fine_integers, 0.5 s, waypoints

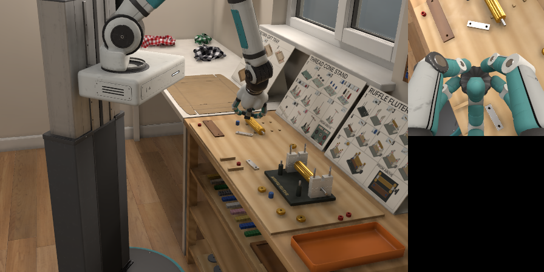R 361 328 173, -27 57 -78, 66 -48 -58, 32, tips 0 -24 146, 23 -8 147, 18 22 149, 11 -15 109, -28 -10 149. Base. Camera 838 -1255 792, -35 85 -40, 92 39 3
36124,32793,17350,-22447,-10130,168,3175,0,-2445,14621,2304,-765,14655,1761,2195,14918,1113,-1543,10882,-2753,-1012,14932,0,0,0

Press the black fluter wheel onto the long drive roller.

44399,26428,17456,-26319,-3860,927,1725,0,-2457,14626,2309,-771,14652,1196,1655,14664,1106,-1577,10914,-1985,-615,14631,-23,78,-1
